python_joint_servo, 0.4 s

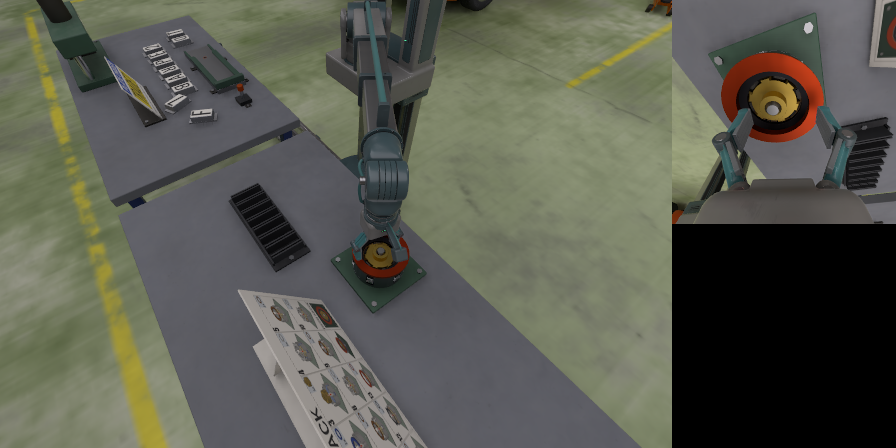R joints -53 96 213 213 0 -96 158, 574 710 107, 0 0 -100, 97 -25 0, 80. Torso joints 599. Base. Camera 862 976 735, -33 -49 -81, -82 58 -2
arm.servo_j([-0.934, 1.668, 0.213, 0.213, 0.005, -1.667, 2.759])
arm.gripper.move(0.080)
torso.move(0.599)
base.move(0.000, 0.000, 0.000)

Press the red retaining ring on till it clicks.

arm.servo_j([-0.894, 1.665, 0.222, 0.222, -0.004, -1.669, 2.719])
arm.gripper.move(0.031)
